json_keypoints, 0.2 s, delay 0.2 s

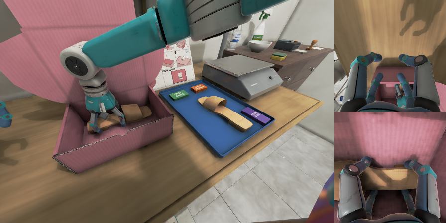R 508 13 25, 10 7 -99, 68 72 12, 94, tips 0 -59 123, 48 0 123, 0 48 123, -54 0 123. L 436 214 146, -1 0 -100, 73 68 -1, 52, tips 0 33 123, 33 0 123, 0 -33 123, -33 0 123. Base. Head -29 41. Camera 151 -40 320, 66 -36 -66, -48 -88 0
{"right": {"points": [496.5, 4.4, 143.7, 469.1, -28.4, 17.9, 546.9, 53.7, 31.1], "thumb": [0.0, -59.2, 123.2], "index": [47.5, 0.0, 123.5], "middle": [0.0, 48.1, 123.5], "ring": [-53.9, 0.0, 123.3]}, "left": {"points": [436.7, 213.9, 266.1, 462.3, 238.4, 145.9, 409.5, 188.9, 146.3], "thumb": [0.0, 33.2, 122.8], "index": [32.7, 0.0, 123.2], "middle": [0.0, -32.5, 123.0], "ring": [-32.6, 0.0, 123.2]}, "base": [0.0, 0.0, 0.000], "head": [-0.497, 0.720]}

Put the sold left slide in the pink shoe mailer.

{"right": {"points": [495.8, 4.1, 144.1, 467.0, -30.5, 18.1, 548.0, 54.9, 31.9], "thumb": [0.0, -55.9, 123.2], "index": [56.0, 0.0, 123.4], "middle": [0.0, 55.4, 123.6], "ring": [-55.0, 0.0, 122.9]}, "left": {"points": [436.4, 213.7, 266.2, 462.0, 238.3, 146.0, 409.2, 188.7, 146.4], "thumb": [0.0, 33.2, 122.7], "index": [33.0, 0.0, 123.3], "middle": [0.0, -32.5, 122.2], "ring": [-32.7, 0.0, 123.3]}, "base": [0.1, 0.0, 0.000], "head": [-0.496, 0.720]}
